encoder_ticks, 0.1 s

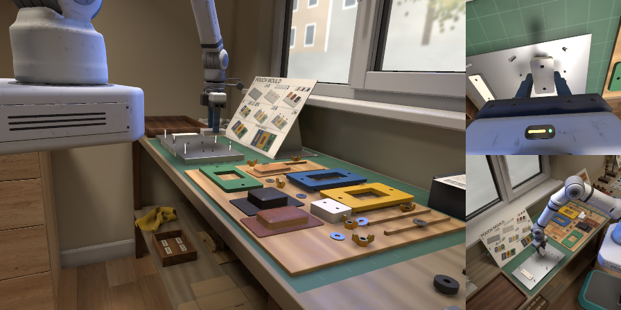R joints -24 52 99 0 29 43, 567 221 89, 0 0 -100, -34 -94 0, 43. Torso joints 610. Base. Camera -95 -633 270, 64 73 -24, 76 -65 5
1780,2638,3173,2048,2378,2541,43,610,0,0,2048

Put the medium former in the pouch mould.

1719,2656,3139,2047,2396,2568,33,610,0,0,2048
